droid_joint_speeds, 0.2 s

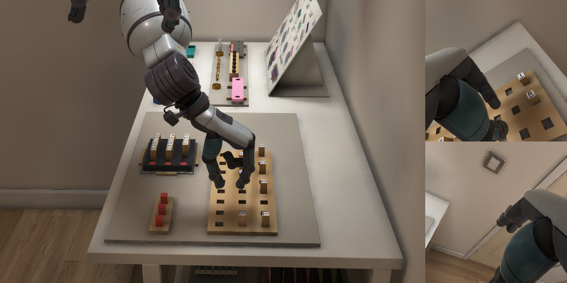R joints 99 50 -64 114 -114 94 -123, 669 -182 522, 0 0 -100, 100 0 0, 119, tips 21 -14 152, 30 130 154, 6 130 155. L joints 96 30 -114 91 43 -61 94, 778 98 94, 0 2 -100, -98 -21 0, 10, tips 21 -37 153, 23 -79 155, 9 -54 93. Torso joints 551. Camera 984 -1036 768, -19 87 -45, 98 21 -1

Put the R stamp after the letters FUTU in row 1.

[-0.03, 0.00, -0.02, 0.00, -0.01, -0.01, 0.00, 0.00, 0.000, 0.000, 0.000, 0.000, 0.000, 0.000, 0.000, 0.000, 0.000, -0.09, -0.33, 0.05, -0.43, 0.14, 0.10, -0.13, 0.92, 0.000, 0.000, 0.000, 0.000, 0.000, 0.000, 0.000, 0.000, 0.000, 0.008]
